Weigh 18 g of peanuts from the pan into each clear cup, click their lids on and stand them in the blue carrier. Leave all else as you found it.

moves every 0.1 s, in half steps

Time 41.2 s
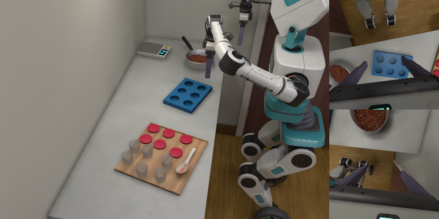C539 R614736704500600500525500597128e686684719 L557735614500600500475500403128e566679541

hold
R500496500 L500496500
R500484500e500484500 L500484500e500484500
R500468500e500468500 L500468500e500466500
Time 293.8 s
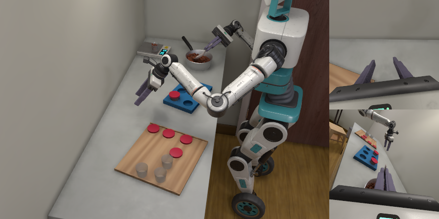C539 R560737677430522432434445550003e660760684 L465749572442582501502500600067e553716518

R511466495507498510500
R514488492514500521500
R518510491521500529500
R519522492524500533500
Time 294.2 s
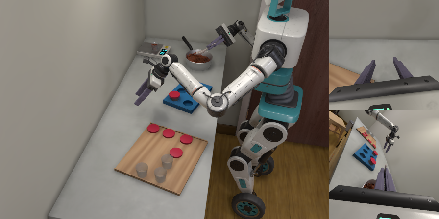C539 R563736676427518434445428542003e663760681 L465749572442582501502500600067e553716518

R515524494523500529500
R509520495517500524500
R506514498513500517500
R504510499507500510500
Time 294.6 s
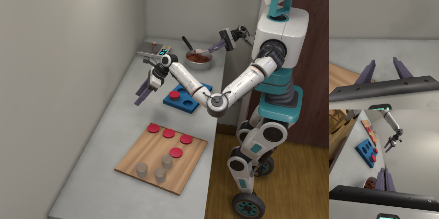C539 R565740675424514437457415532003e669761674 L465749572442582501502500600067e553716518

hold
hold
R501500502502500499500
hold
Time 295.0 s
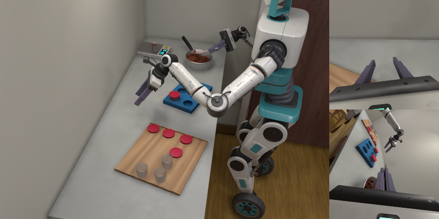C539 R566740675424514437458415531003e669761673 L465749572442582501502500600067e553716518

hold
hold
hold
hold
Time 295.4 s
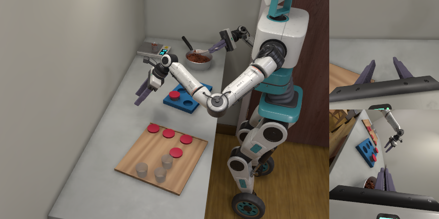C539 R566740675424514437458415531003e669761673 L465749572442582501502500600067e553716518

hold
R498496501497500497500
R496490501493500492500e487502506
R495484504487500485500
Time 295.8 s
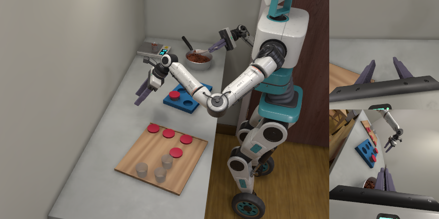C539 R565739675424515436454418535003e668761674 L465749572442582501502500600067e553716518

R492476507483500478500
R487468512476500469500
R482466516470500461500
R475466522466500456500
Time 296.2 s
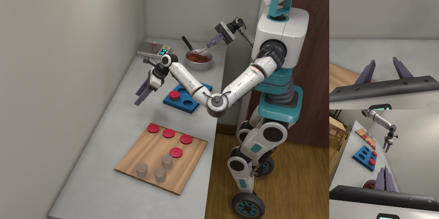C539 R562732678429521432436441548003e661760684 L465749572442582501502500600067e553716518

R468466526464500454500e432480568
R467474528464500456500e433478557
R466482527467500460500e444476550
R471488523473502466500e455478538
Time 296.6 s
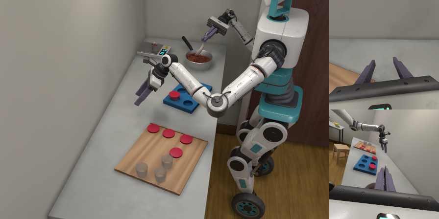C539 R554727684437525426422478559003e647755698 L465750572442582501502500600067e553716518

R476494519480502473500e466480527
R485498513486500481500
R492500507493500490500
R499500502499502498500
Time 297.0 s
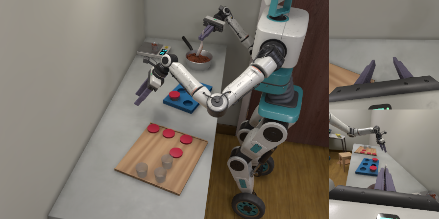C539 R551726687440526424420493560003e642752702 L465749572442582501502500600067e553716518

R506500500506500507500
R516500497510500514500
R521502494514500519500
R521512494515500523500
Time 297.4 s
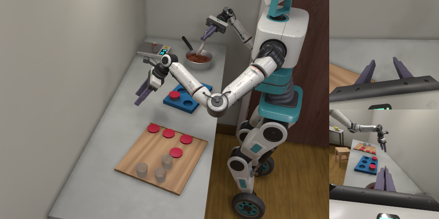C539 R555727686437526427422479559003e646754700 L465749572442582501502500600067e553716518

R520526496514498521500
R512544499510498512500
R504556499e521512473
R498554501e514510475
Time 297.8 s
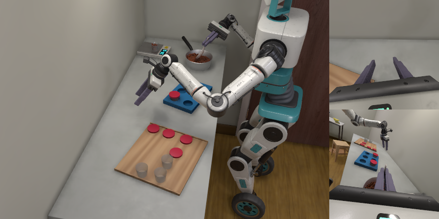C539 R557737685436524427424470557003e652757695 L465749572442582501502500600067e553716518

R497546503502500501500e511508482
R502532499507500508500
R508522493513500515500
R516518489519502522500
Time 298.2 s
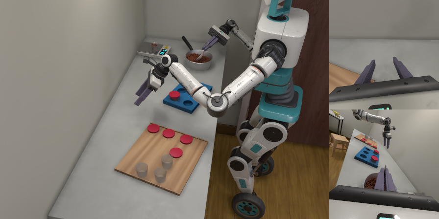C539 R558743685433524429427459555003e655758691 L465749572442582501502500600067e553716518

R519512486520502525500
R515494487514500519500
R510472493509498510500
R507456494506498505500
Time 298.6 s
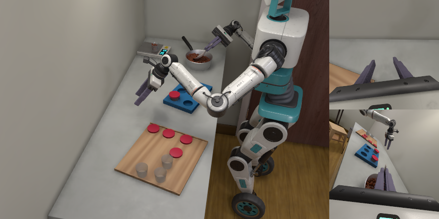C539 R561741683431522432433445550003e660759687 L465749572442582501502500600067e553716518

R507450494504500505500
R510466491506500513500e500502492
R513488486512500521500e512506471
R515508481520500527500e526508455
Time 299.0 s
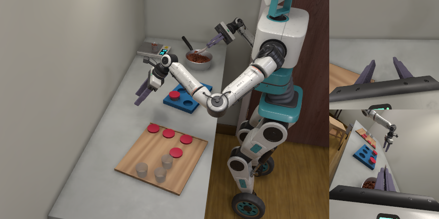C539 R563734681429520433439436546003e661760685 L465750572442582501502500600067e553716518

R517520480524500533500
R514524483524500531500
R509522487519500524500
R504514493513500515500
